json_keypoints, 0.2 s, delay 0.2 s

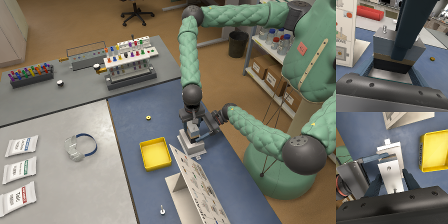R 768 85 951, 0 0 -100, 100 8 0, 57. L 754 84 894, 93 7 -36, 8 -100 0, 87. Camera 1017 800 1863, -13 -67 -73, -96 26 -6
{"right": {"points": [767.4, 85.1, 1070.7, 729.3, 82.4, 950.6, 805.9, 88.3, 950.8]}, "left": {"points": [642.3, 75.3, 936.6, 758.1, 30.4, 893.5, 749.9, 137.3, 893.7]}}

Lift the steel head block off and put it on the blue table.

{"right": {"points": [767.4, 85.0, 1071.1, 741.4, 83.3, 951.0, 794.0, 87.3, 951.1]}, "left": {"points": [642.3, 74.9, 936.7, 757.8, 34.6, 893.7, 750.4, 132.3, 894.0]}}
